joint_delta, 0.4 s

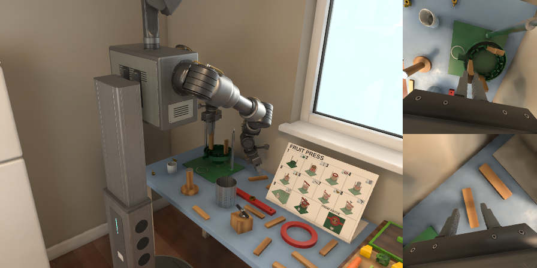R joints 61 7 -108 55 -50 -33 -15, 590 -159 813, 33 -18 -93, -47 -88 0, 49. L joints 88 11 -116 97 -64 -5 83, 480 101 994, 0 0 -100, 100 -3 0, 11. Torso joints 922. Base. Camera -642 -1034 1667, 62 67 -40, 74 -68 1

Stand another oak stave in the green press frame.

R487489492470524507482500 L500501500502500500501489
